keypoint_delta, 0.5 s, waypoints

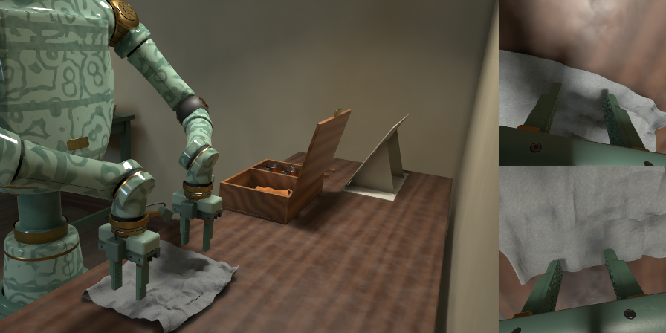R -203 468 731, -1 100 -1, 89 1 -46, 50. L -99 468 939, 0 100 -1, 90 0 -44, 50. Base. Camera 516, 2 28 96, 100 -7 0

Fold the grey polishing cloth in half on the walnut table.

R500529499501501501501500501 L500530500500499500500500500 B500500500
